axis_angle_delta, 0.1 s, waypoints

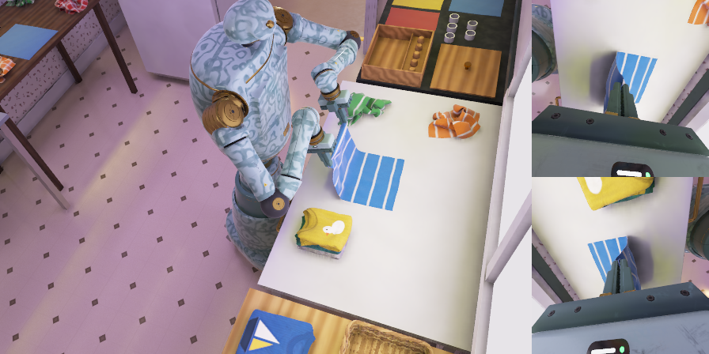R 344 -115 1004, 36 -1 -93, -93 1 -36, 3. L 340 103 1003, 35 -1 -94, 94 0 35, 2. Base. Camera 642 -1105 2279, -30 54 -79, 93 35 -11

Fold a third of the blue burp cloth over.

right position: -0.9 0.0 -1.4; rotation: -0.02 -1.00 0.00 1.1; gripper: 0.5
left position: -0.8 0.0 -1.4; rotation: -0.13 -0.99 -0.07 0.9; gripper: 0.4
base: 0.0 0.0 0.0
